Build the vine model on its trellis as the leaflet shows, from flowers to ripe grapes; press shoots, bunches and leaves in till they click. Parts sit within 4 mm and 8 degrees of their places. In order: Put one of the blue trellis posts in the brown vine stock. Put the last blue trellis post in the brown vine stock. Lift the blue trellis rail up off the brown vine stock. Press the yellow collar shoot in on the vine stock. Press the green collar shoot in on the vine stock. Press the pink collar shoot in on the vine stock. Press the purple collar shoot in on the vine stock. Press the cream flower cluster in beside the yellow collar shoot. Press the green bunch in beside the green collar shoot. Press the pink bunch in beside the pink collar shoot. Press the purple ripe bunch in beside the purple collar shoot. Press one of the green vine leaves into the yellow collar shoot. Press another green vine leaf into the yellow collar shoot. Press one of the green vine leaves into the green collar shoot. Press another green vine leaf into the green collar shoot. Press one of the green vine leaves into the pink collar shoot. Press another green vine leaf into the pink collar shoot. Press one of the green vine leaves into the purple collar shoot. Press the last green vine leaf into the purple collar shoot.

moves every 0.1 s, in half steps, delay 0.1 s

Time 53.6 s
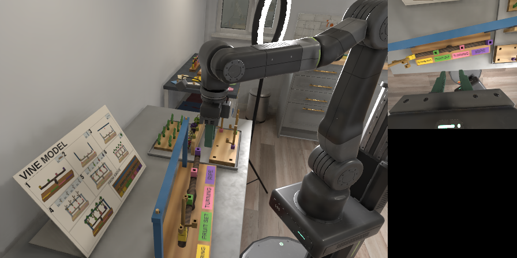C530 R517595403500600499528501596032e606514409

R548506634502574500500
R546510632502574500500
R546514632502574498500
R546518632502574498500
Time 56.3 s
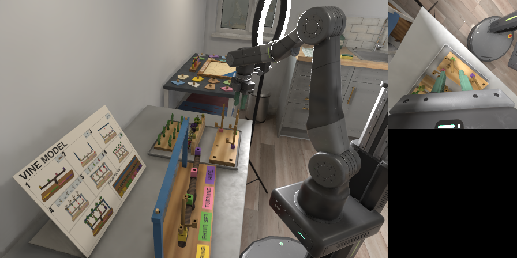C530 R559625521500600500553500415032e593522447

hold
R500510498
R499522496
R501536496
R502542498
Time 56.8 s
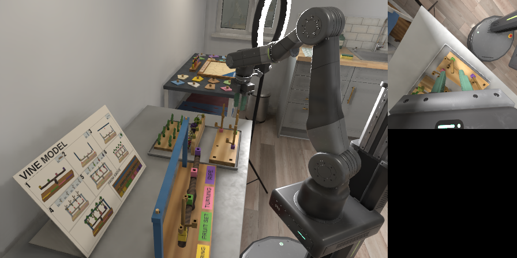C530 R558627521500600500553500415032e593523447

R500534498
R500522498
R502508498
hold
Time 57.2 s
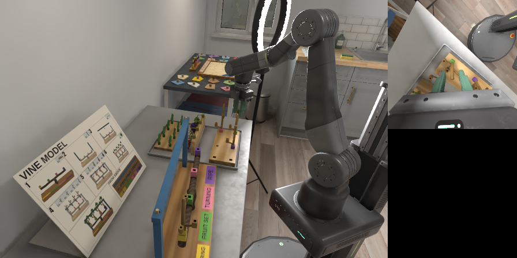C530 R558635521500600500553500415032e590524450

hold
R500500498500500500468
hold
hold
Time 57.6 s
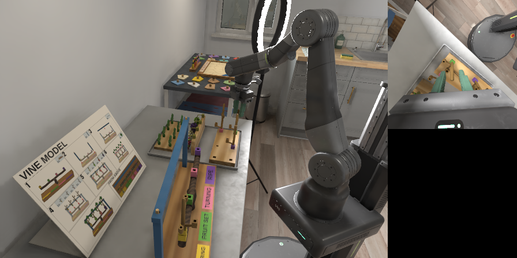C530 R559635521500600500553500415020e590524450

hold
hold
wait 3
R500486498
R500470498
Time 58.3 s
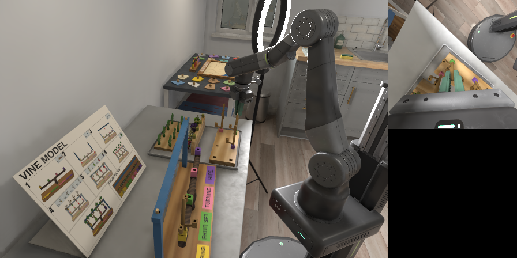C530 R558634521500600500553500415008e591524450

R500456498
R499448496500498500500
R492436485500490500500
R479426469500478500500
